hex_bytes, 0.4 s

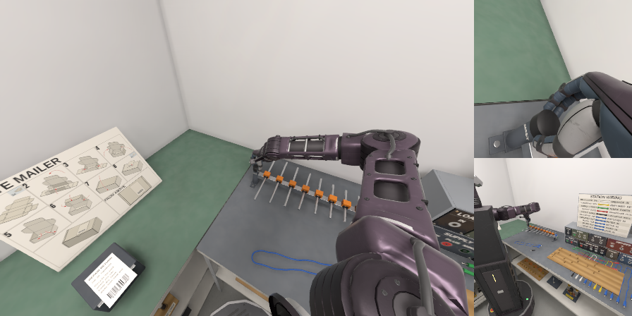R 87 499 493, 0 100 0, -29 0 96, 29, tips 13 17 104, 20 59 105, 6 59 105, -9 35 47, -18 35 43. Base. Head -28 42. Camera 1455, 0 67 74, 100 0 0

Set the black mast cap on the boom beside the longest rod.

8008008008008008008697F57BE80080285C80080184D8008027FE80F7FC80080E800800800800800
